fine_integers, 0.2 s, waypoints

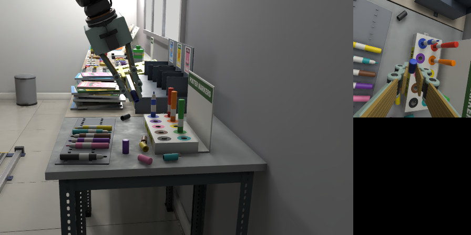R 896 -240 147, 38 19 -91, 92 4 39, 18. Base. Camera 823 -1379 388, 18 94 -27, 98 -18 4
89635,-24009,14691,19876,21425,6072,1816,0,0,0

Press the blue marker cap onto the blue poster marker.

90604,-22359,15446,21601,20400,7795,0,4,-11,2
